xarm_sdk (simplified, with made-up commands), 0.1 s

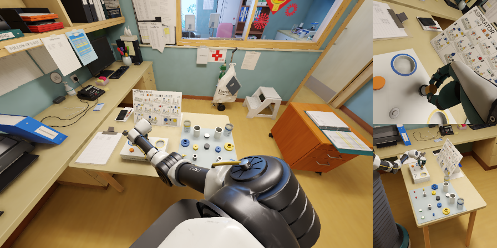R 650 -223 879, -1 0 -100, 94 -33 -1, 18, tips 16 29 124, 24 62 125, 5 61 125, -10 43 56, -22 42 51. Base. Head -43 45. Camera 53 -58 1561, 52 -48 -71, -68 -73 0
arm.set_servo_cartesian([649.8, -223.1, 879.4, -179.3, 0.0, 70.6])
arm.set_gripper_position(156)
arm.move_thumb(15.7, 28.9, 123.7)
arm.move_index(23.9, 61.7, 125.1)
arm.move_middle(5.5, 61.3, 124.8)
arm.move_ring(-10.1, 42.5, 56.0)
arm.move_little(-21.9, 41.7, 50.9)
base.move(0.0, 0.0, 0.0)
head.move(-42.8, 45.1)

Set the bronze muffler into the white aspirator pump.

arm.set_servo_cartesian([653.6, -220.9, 874.6, -179.6, -0.3, 70.4])
arm.set_gripper_position(24)
arm.move_thumb(16.1, 41.3, 120.5)
arm.move_index(22.7, 54.7, 123.0)
arm.move_middle(5.8, 55.3, 122.6)
arm.move_ring(-10.3, 42.8, 55.8)
arm.move_little(-21.5, 41.7, 50.8)
